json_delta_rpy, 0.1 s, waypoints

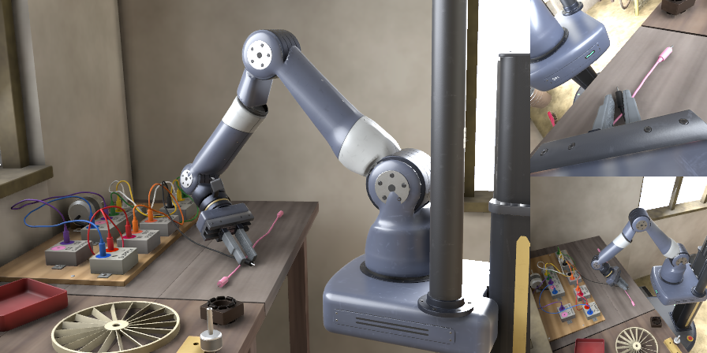R 374 63 17, -71 35 -61, 44 90 0, 18. Base. Camera -314 1203 458, 48 -86 -20, -88 -48 -4

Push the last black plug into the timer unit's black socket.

{"arm": {"position": {"x": 0.1, "y": -0.1, "z": -1.8}, "rotation": {"roll": -0.1, "pitch": -0.2, "yaw": -0.5}}, "base": {"forward": 0.6, "left": 0.0, "turn_left": 0.1}}
